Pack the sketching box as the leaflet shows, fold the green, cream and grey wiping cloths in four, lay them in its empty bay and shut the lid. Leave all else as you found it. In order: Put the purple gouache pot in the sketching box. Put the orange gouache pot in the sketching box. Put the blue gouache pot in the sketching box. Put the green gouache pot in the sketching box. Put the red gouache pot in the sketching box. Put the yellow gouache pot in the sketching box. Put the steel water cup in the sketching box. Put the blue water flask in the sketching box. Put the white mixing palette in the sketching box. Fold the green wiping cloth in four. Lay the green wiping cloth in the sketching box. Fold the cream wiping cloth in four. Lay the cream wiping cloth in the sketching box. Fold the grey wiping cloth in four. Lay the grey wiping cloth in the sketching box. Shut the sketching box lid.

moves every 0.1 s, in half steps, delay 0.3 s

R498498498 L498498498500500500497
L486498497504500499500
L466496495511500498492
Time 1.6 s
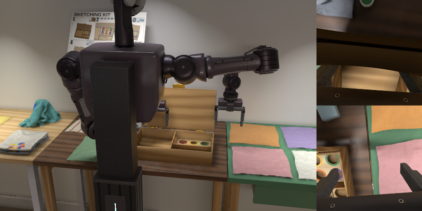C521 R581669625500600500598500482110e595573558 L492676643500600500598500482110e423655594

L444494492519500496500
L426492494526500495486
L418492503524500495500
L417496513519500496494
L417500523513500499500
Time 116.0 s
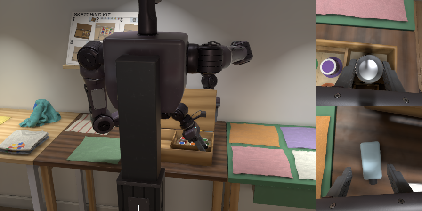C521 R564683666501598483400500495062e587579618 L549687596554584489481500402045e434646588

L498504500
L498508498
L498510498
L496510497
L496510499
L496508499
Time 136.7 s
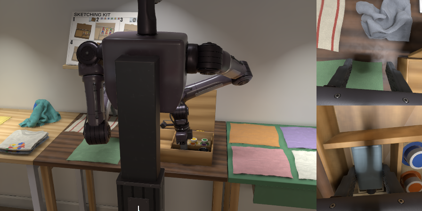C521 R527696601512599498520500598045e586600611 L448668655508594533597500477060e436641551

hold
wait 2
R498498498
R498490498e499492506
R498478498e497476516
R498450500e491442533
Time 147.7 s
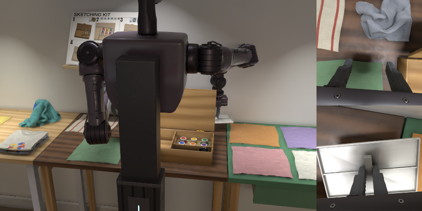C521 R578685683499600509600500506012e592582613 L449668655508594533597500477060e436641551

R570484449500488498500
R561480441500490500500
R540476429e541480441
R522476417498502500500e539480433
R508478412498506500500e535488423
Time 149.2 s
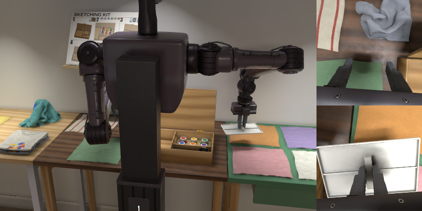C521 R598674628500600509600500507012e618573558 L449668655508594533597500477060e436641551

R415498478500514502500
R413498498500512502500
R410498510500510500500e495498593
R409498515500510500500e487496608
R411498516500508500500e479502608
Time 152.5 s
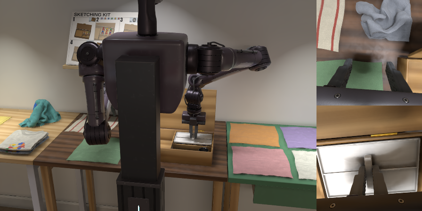C521 R539685625502600508598500480012e602582603 L448668655508594533597500477060e436642551

hold
R498500498500500500519
hold
hold
hold
hold
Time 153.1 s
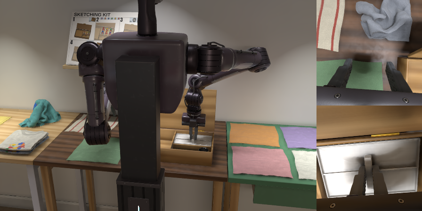C521 R539687625502600508598500480012e601583603 L448668655508594533597500477060e436642551

hold
R500496498
R500488500
R498478498502500500504
R500456490e508474493
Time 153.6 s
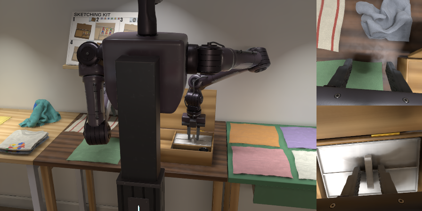C521 R539687624502600508598500480031e601583603 L448668655508594533597500477060e436642551

R504436482500498500500
R511438478502486498500
R514454474502476498500
R510474484502482498500
hold
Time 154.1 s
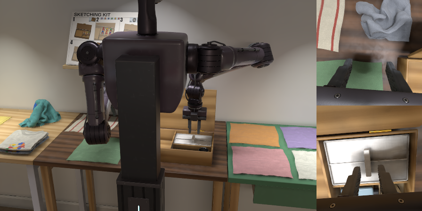C521 R539678623501600509598500481031e604578601 L448668655508594533597500477060e436641551

hold
R496500499
hold
hold
hold
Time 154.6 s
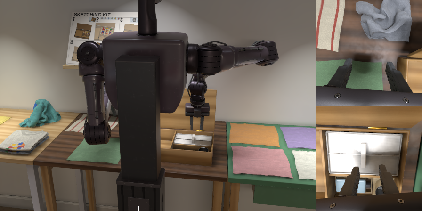C521 R542672620501599511600500493035e607575596 L448668655508594533597500477060e436642551

B497502500
B490508500
B479517500
B469526500
B461532500
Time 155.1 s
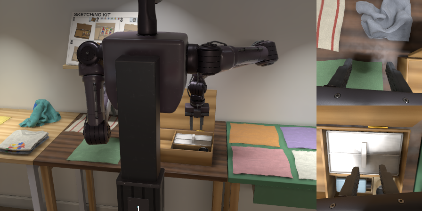C521 R541672619501599511600500493035e607575596 L448668655508594533597500477060e435642551

B456537500
B454538500
B455537500
B459534500
B465529500
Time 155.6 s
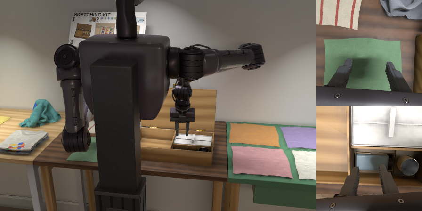C521 R521672602501599511600500493035e589575582 L428668637508594533597500477060e419641535

B474521500
B484513500
B494506500
B500509500
B501521500
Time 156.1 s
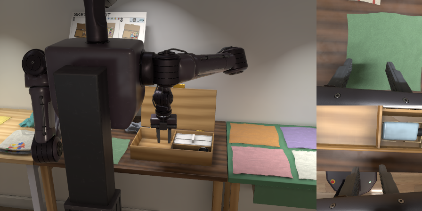C521 R501671586501599511600499493035e568575564 L408668621508594533597499477060e397642519

B500536500
B500547500
B500554500
B499556500
B499552500
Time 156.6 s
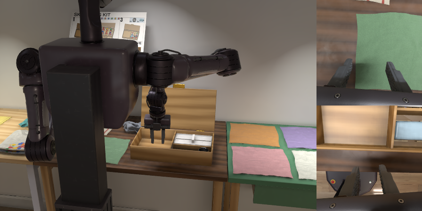C521 R492672588500599511600501492035e558575564 L399668624507594533597500477060e388642519

B500544500
B501533500
R507500497 B500520500
hold
hold
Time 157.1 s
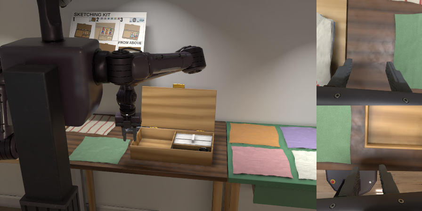C521 R462672593501599511600499493035e530575569 L369668628508594533597499477060e359642524

hold
hold
hold
hold
hold
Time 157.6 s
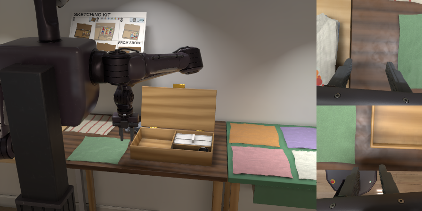C521 R461672593501599511600500492035e526575569 L368668628508594533597500477060e354642525

hold
hold
hold
hold
Le481502502
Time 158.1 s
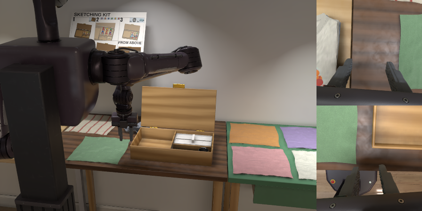C521 R460672593501599511600500493035e525575570 L367668629508594533597500477060e354642525

Le471502502
Le473500502
R498498500500498500500 L500500498500502500494e476500505
R495500503500492500500 L507502497500508502500
R492500507498484498500 L515504495499516506494
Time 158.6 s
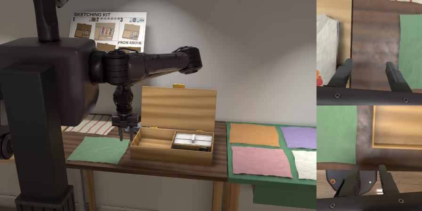C521 R460672593501599511600500493035e525575570 L367668629508594533597500477060e351642524

R492500511498476498500 L524506495496526507500
R489500514498470498500 L528510496496532507500
R488500516498468498500 L530512494496532507494
R488502518498468498500 L530514494496532509500
R486502518498468498500 L529514496496534509494
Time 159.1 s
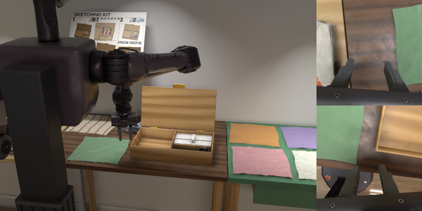C521 R459672595501600510600499504035e524575571 L370669628508595531594503465054e347642526

R486502518498468498500 L529516496494534509500
R488504518498468498500 L527516498494532509500
R488506518498468498500e485494521 L527516498496532507494
R486506518498468498500e483494523 L527518498496532507500
R486506519498468498500e481496523 L529520496496534509494
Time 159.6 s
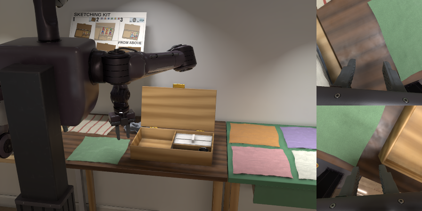C521 R455673601500600508593497538035e521575577 L380673627509597523575509435048e347644531

R486506519496468497500 L527520498496534509500
R487508522498468498500 L525520499496532507500
R487510522498468498500 L524520501496532507500
R487510522498468498500 L527522500494532509500
R487510522498468498500 L527522500496532509500
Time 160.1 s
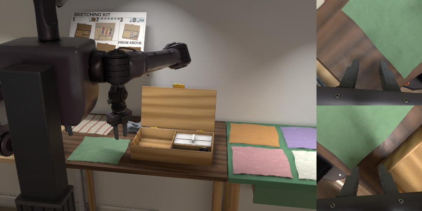C521 R452675607500600506576496564035e516574583 L388679627507598517550511414036e348645537

R485512521498468500500 L527522500496534507500
R485516521498468500500 L525522499494534507500
R485522521498468500500 L525524499492532507500
R485538523498468500500e466508526 L525526499491532504500
R484550525498470500500e462516527 L524528501491532502500
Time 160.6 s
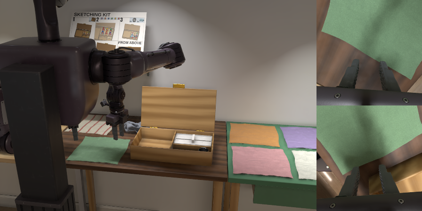C521 R449678613500600504555497583035e510575588 L394685628503599511523510403036e349646544

R487550524498472500500 L522526503493528503500
R488548520498476500500 L518524502493524503500
R491538514498482500500 L512518501496520501500
R494528509500486500500 L508514500496514501500
R495524503 L504516499
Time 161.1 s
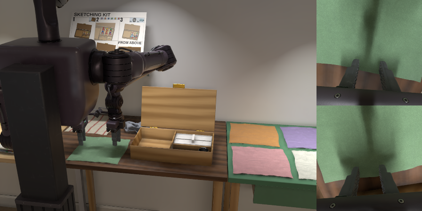C521 R445691620500600501526499596035e501578594 L402693628500600503490503400036e355647551

R498520500500498500500 L500520498
R498518498 L498518498
R498514498 L498514500
R500510500 L498510500
R500506498 L500508498
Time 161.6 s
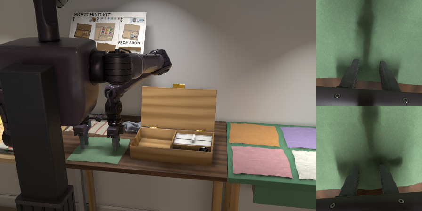C521 R444698622500600500518500598035e497583596 L404698629500600500482500402036e356646554

R500504498 L500504498
R498502498
R498502498 L498502498
hold
hold
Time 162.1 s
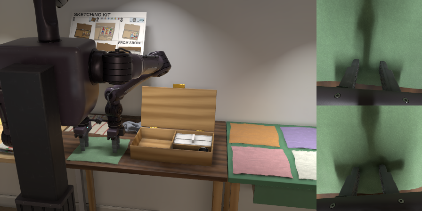C521 R444701622500600500518500598035e496585596 L404701629500600500482500402036e355646554

R500502498500500500497 L498502498500502500495
R500502498500500500497
L498502498500500500500
hold
R500502498500502500497
hold
R500502498500500500500
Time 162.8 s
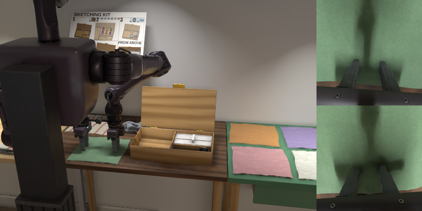C521 R444701622500600500518500598032e496585596 L404701629500600500482500402036e355646555

R500502498500500500497 L500502500500500500495
hold
L498502498
hold
hold
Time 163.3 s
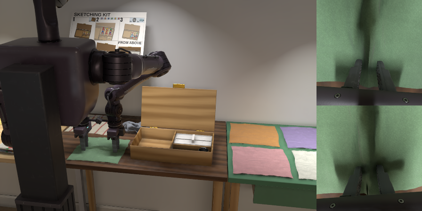C521 R444701622500600500518500598026e496585596 L404701629500600500482500402026e355646555

R498502498500500500495 L498502498500500500495
hold
hold
hold
R500502498500500500495 L498502498500500500495
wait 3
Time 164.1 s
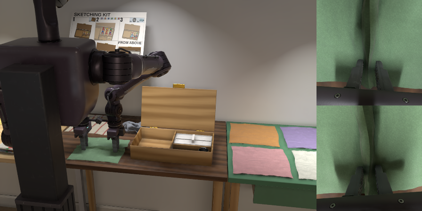C521 R443701622500600500518500598021e496585596 L404701629500600500482500402021e355646555

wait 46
R500502498500500500495 L498502498500500500495
hold
hold
hold
hold
hold
hold
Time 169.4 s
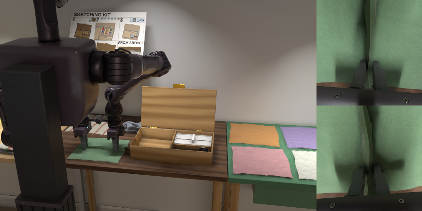C521 R443701622500600500518500598015e496585596 L404701629500600500482500402011e355646554

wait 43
R500502498500500498497 L498502498500500500497
R500502498500500498504 L498502498500500500497
L498502498500500500497
L500502498500500500497
L500502498500500500497
hold
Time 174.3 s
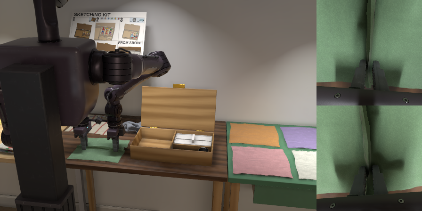C521 R443701622500600500518500598011e496585596 L404701629500600500482500402011e355646554

R500502498500502500497 L498502498
hold
R500502498500500500500 L498502498500500500497
hold
hold
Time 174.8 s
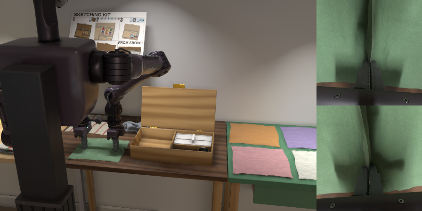C521 R443701622500600500518500598002e496585596 L404701629500600500482500402002e355646555

R500502498500500500504 L498502498500500500504
hold
hold
hold
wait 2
R500492498502500500500 L498490500
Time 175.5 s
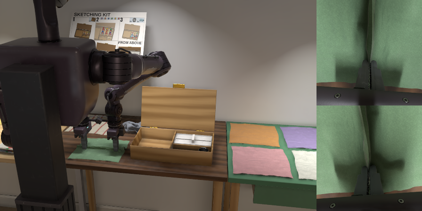C521 R443701622500600500518500598002e496585596 L404701629500600500482500402002e355646554

R500480500 L498478500502500500500
R500466502504500499500 L502466502504500499500
R501458504505500497500e506472501 L501458504504500499500
R500454508504500499500e506468501 L500454508506500499500
R502456511506500499500e506474499 L502456511506500499500
R503458513507500497500e509476498 L501456515506500499500
R503458515507500497500e509476498 L503456517508500500500
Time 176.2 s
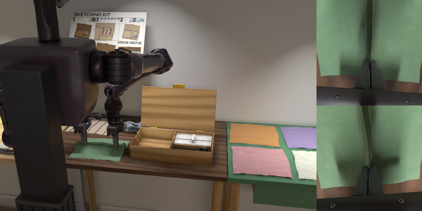C521 R444694623501600503518497598002e498581596 L404694630500600502482502402002e356646553

R504460519508500500500e502474498 L502460521509500498500
R503462523508500500500e507478497 L501462525509500498500
R504462528509500498500e502482498 L502464529509500498500
R506466530509500498500e500484502 L504466531508500500500
R507470532507500497500 L505470534508500500500
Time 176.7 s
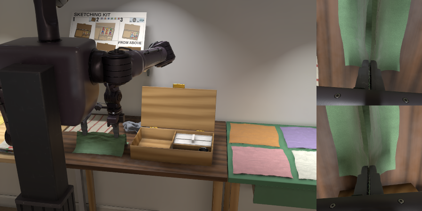C521 R445683628501600509518491598002e500574595 L405682634502600509482509402002e358646555

R507472534507500497500 L507474536508500500500
R507476536509500498500 L504478538506500499500
R506480538509500498500 L504480540507500497500
R507484536 L506484538507500497500
R506488532504500499500 L506488532506500499500
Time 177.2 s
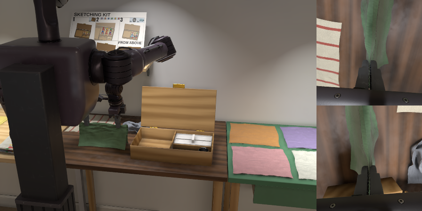C521 R446674637503599516518484597002e501569595 L406674644503599517482517403002e360645562

R505492526 L503494525
R503494517504502499500 L501496516
R501496506 L500496508502500500500
hold
hold
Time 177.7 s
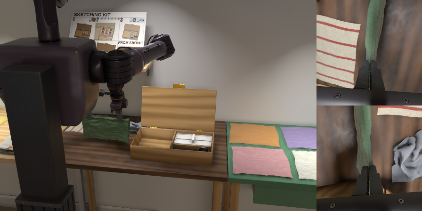C521 R448671646504598521517479596002e500567595 L408670654504598521482522404002e362643569

hold
hold
hold
hold
R500498498
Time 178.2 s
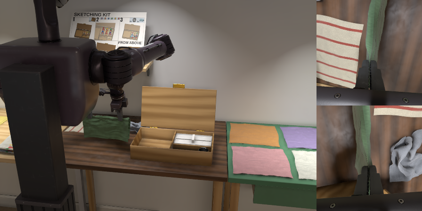C521 R448670647504597522518477596002e499567595 L408670655504597522482522404002e362643571

hold
hold
hold
hold
hold
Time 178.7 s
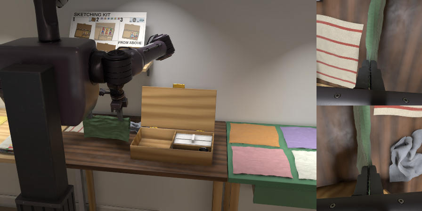C521 R448670647504597522518477596002e500567595 L408670655504597522482522404002e362643571

hold
hold
hold
hold
hold
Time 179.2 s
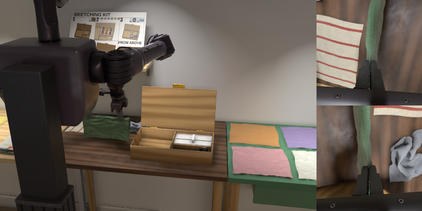C521 R448670647504597522518477596002e500567595 L408670655504597522482522404002e362643571

hold
hold
hold
hold
hold
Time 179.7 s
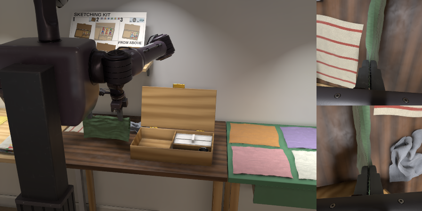C521 R448670647504597522518477596002e500567595 L408670655504597522482522404002e362643571

hold
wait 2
R500506492 L498506491502500498500
R497514485502500498500 L495514485504500499500
R494522478506500499500e500506500 L494522478504500499500
R495524474506500499500e502512500 L493526474506500499500
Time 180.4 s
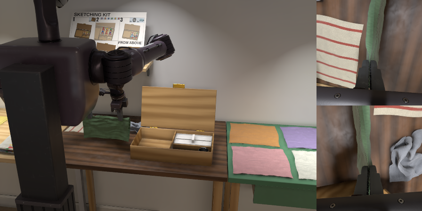C521 R448670647504597522518477596002e500567595 L408670655504597522482523404002e362643571

R494524470506500499500e504516501 L494524470508500500500
R494524468509500498500 L492524470506500499500
R494522468509500498500 L492522470507500497500
R493522466509500498500 L493522468509500498500
R493520466509500498500 L493520468509500498500
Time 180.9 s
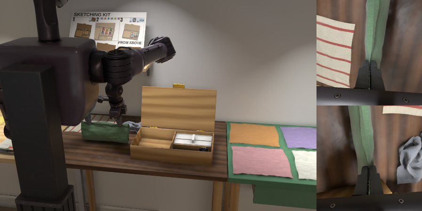C521 R447676642505596526518473595002e500570595 L407676649504596527482527405002e353645565

R494520468509500498500 L493520468509500498500
R494520468509500498500 L493522468511500498500
R495522466511500498500 L493522468511500498500
R494522468511500498500 L492520470511500498500
R494520468511500498500e491518502 L494520470511500498500
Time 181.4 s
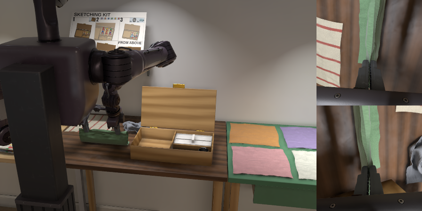C521 R446683632507593535517464592002e501574594 L405683640507593535483536408002e338645561

R494520468511500498500 L494520470511500498500
R494522468511500498500e499532496 L494522468511500498500
R494520468513500499500e502542488 L494520468511500498500
R494520468513500499500e500536492 L494520468511500498500
R495520466511500498500 L494520468511500498500
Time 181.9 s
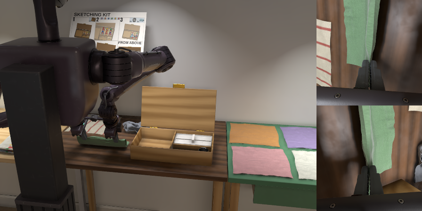C521 R444689624508589544516455588002e500580595 L404689631508589544484545412002e319637569

R495518466509500498500 L493520468511500498500
R494516470509500498500 L493518468509500498500
R495514474509500498500 L494514470506500499500
R499510477507500497500 L497512475506500501500
R499506484504500499500 L498508481504500501500
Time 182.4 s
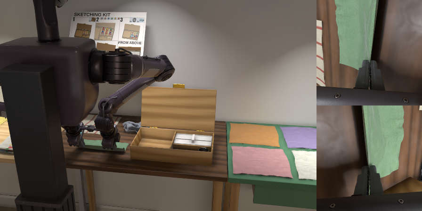C521 R443694616509585552516447583002e499589593 L403694624510585552485553417002e310625586

R500504490 L498504489502500500500
hold
hold
L498498500
R500498498500500500518 L498498498500500500518
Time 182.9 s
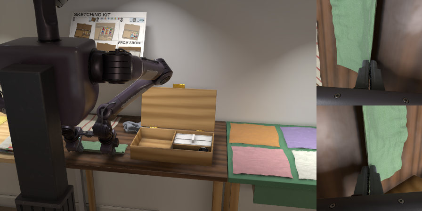C521 R442697611510582556515443581002e497593593 L402697619510582556485557419002e313620594

R499498496 L499500496
R500500492 L498500491
R498500489 L498498489
R499498487 L499498487
R497496487 L499498484
R497496485 L499496484
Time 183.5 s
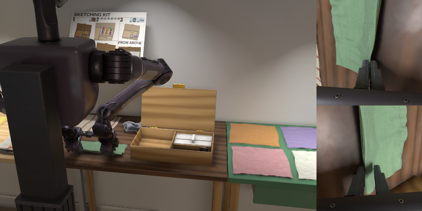C521 R442697611510582556515443581020e497593593 L401697618510582556485557419002e312620594

R496494481 L498492481
R497486477 L497484477
R496470472 L496470471
R494460470500498498504 L494460470500498500508
R497466487493488494500e520510482 L492458488495490495500
